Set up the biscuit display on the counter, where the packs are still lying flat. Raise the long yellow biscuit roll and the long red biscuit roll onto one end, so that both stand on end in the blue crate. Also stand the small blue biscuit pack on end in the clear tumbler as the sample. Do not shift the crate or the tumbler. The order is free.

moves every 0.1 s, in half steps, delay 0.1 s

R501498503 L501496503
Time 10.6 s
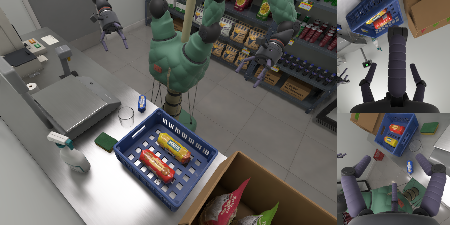C552 R456619434541554427409522466102e462535544 L589613383444557440574503433102e578527474

L495494497499502497500
L485488489499508495500
L467480477499516490500
R501496503 L450470462497526485500
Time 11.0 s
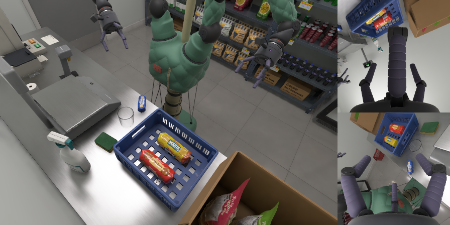C552 R456619434541554427409522466102e462535543 L588612382443558441572501431102e578527474

L434466451495532481500
L425466441494538478500
L422474439493540475500
L420486438491542476500
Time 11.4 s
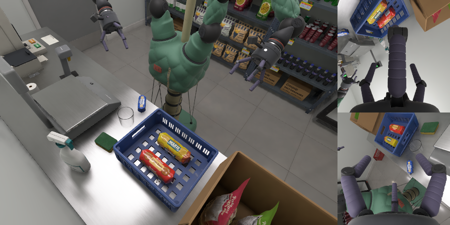C552 R456619435541554427409522466102e462535544 L577607373440563451558492419102e583527474

L422498439491542476500
L422510439488540477500
L424522440488540477500
L425536441485540478500
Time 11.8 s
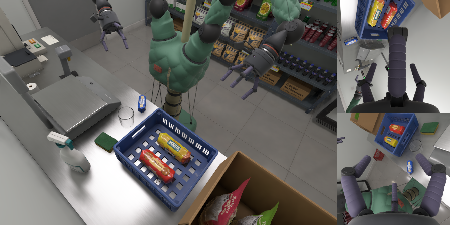C552 R456619434541554427409522466102e462535544 L563608362439570463534481408102e589529466

L425548441484540479500
L425558441484540479500
L427568442482540478500
L429580443481540480500
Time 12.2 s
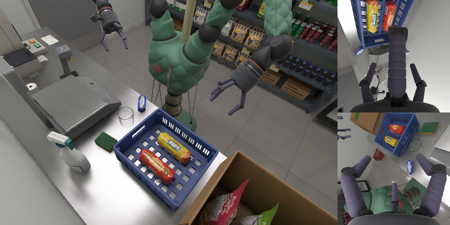C552 R456619434541554427409522466102e462535544 L551616351441575471509470405102e591534451

L429590443479540481500
L430600446480540482500
L431606447479538481500
L435610449479536484500
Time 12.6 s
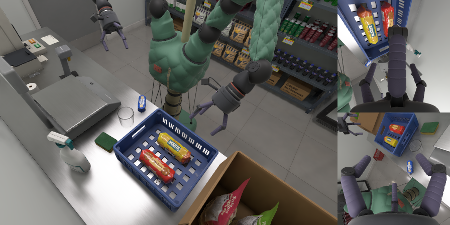C552 R456619434541554427409522466102e462535544 L539632341443579477482461410102e587541434

L438614451479536484500
L441616455478534485500
L444620457480532486500
L446620458479530488500
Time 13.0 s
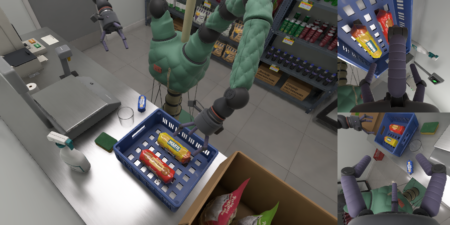C552 R456619434541554427409522466102e462535544 L528651332446582479460453421102e581552418

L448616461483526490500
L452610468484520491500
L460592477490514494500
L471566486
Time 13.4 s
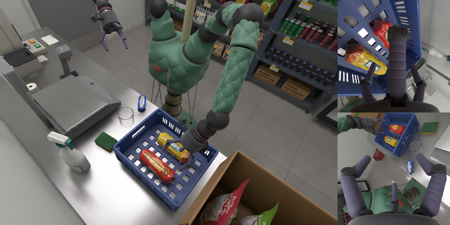C552 R456619434541554427409522466102e462535544 L519671325448583479446449432102e574566406

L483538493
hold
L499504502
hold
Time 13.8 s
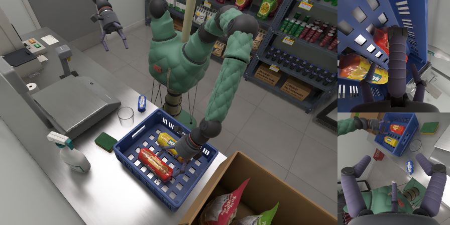C552 R456619434541554427409522466102e462535544 L516678323448583479444449435102e571573401

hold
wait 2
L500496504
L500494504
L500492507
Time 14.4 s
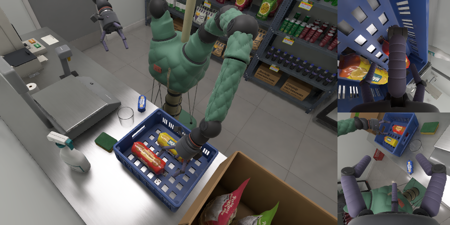C552 R456619434541554427409522466102e462535544 L516678324448583479445449434102e571573401

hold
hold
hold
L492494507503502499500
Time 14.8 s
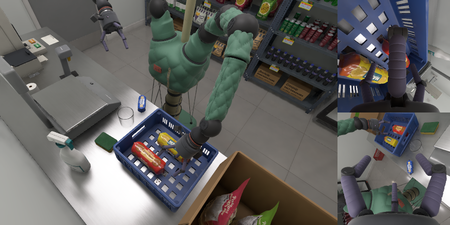C552 R456619434541554427409522466102e462535544 L516678324448583479445449434102e572572402

L484490512506502497500
L469484517514504492500
L459480523520502486500
L453482526523500481500
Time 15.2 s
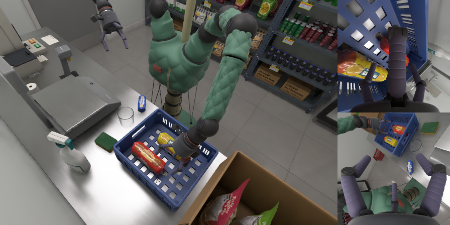C552 R457619434541554427409522466102e462535544 L513677326450585484442453433102e570572401

L452490528524498479500
L458506522518498480500
L464520514512498484500
L476528509
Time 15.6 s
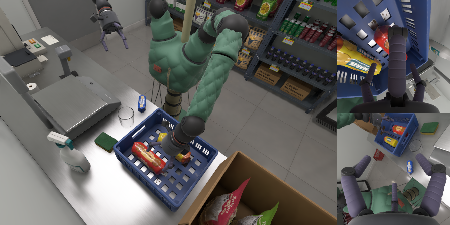C552 R456619434541554427409522466102e462535544 L505676329460592495438469428102e563573400

L485526505
L494516503
L496506502500500500500
hold
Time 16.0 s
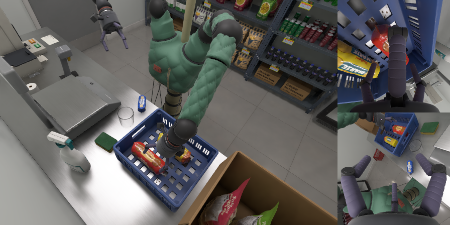C552 R456619434541554427409522466102e462535544 L502681330463593496438472427102e559576398

hold
hold
L495510501
L488526500
L479550500
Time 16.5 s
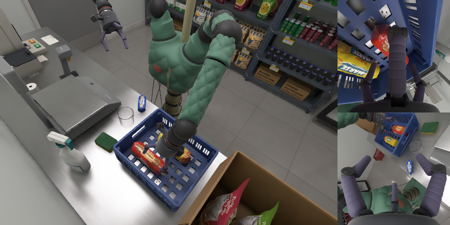C552 R456619434541554427409522466102e462535544 L502681330463593496438472427102e558577398

L473566498
L471566498
L475558499
L481542501
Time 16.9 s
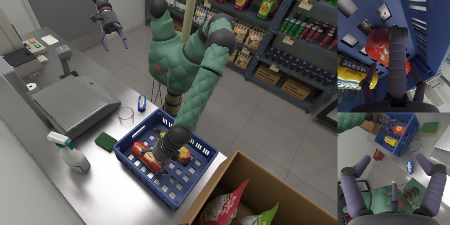C552 R456619434541554427409522466102e462535544 L498691329463593497438473427102e555585395

L487528502
L494514503
hold
hold
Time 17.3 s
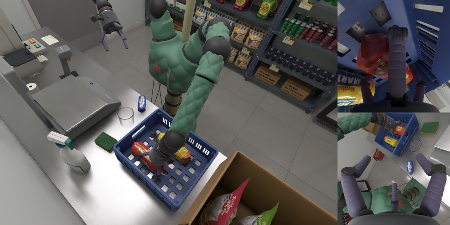C552 R456619434541554427409522466102e462535544 L495698329463593496438472427102e553590394

L501498503500500500468
hold
hold
hold
hold
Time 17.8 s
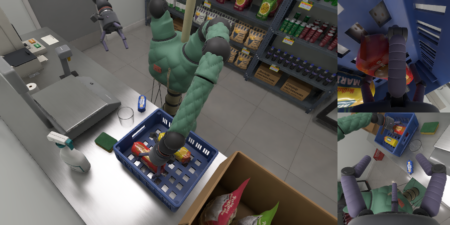C552 R456619434541554427409522466102e462535544 L495698329463593496438472427100e552590394

hold
L501494503
L501486503
L503476502
L507458504
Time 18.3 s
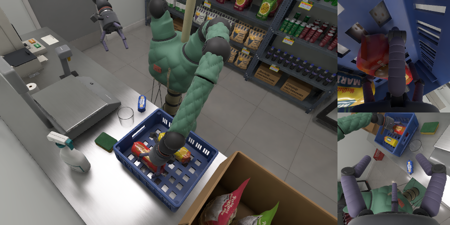C552 R456619434541554427409523466102e462535544 L495698329463593497438473427095e553590394

L510446503
L510444503
L507456504
L505472503
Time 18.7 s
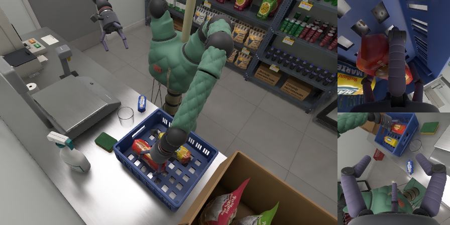C552 R456619434541554427409522466102e462535544 L497691329463593496438472427095e554585395

L502486504
hold
hold
L503488499497502498500
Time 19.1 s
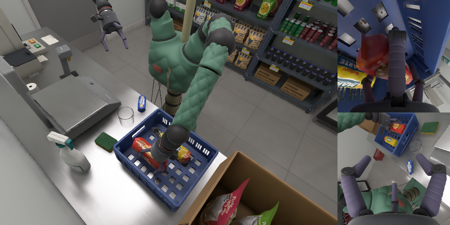C552 R456619434541554427409523466102e462535544 L497688329463593496438472427095e555583396

L505480496490504494500
L509470489482508487500
L513460482474510481500
L516452477467512477500
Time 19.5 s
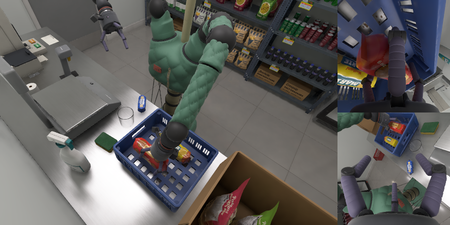C552 R456619434541554427409522466102e462535544 L498686327467594491434470431095e555581397

L517448475464514475500
L517448475462516474500
L517450475462516474500
L517456475460516473500
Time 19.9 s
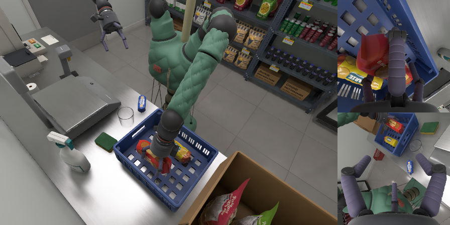C552 R456619434541554427409523466102e462535544 L501678323480594473424468443095e554574401

L518458473459516474500
L516462472461516475500
L516464472462516474500
L516468472462516474500
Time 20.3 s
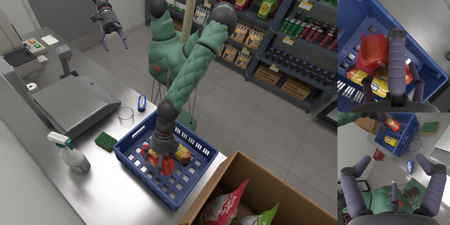C552 R456619434541554427409523466102e462535544 L504672318490588453415469459095e553570405

L515470474460516473500
L517476475460516473500
L517478475460516473500
L517482475460516473500
